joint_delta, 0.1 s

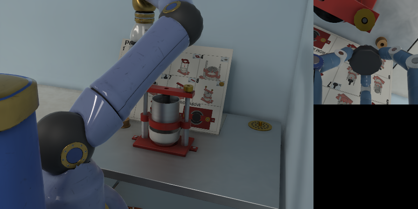R joints -133 -57 -91 74 -58 98 -46, 573 -49 217, 0 0 -100, 25 97 0, 45, tips 0 -30 146, 26 15 146, -26 15 146. Torso joints 541. Base. Camera -443 -235 510, 92 13 -37, 15 -99 3

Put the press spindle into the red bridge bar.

R548501557499491549216485t500513495i484491493m515491494 B500500500
